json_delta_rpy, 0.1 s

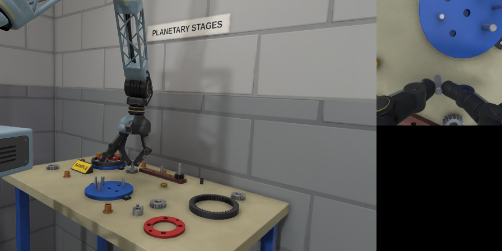R 673 -57 90, 1 6 -100, -21 98 6, 6, tips 0 -17 175, 30 108 170, 0 12 178, -30 99 175. Base. Camera -239 -569 348, 94 31 -11, 32 -95 5

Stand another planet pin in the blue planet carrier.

{"arm": {"position": {"x": -18.6, "y": 2.1, "z": -6.9}, "grip": 0.00}}
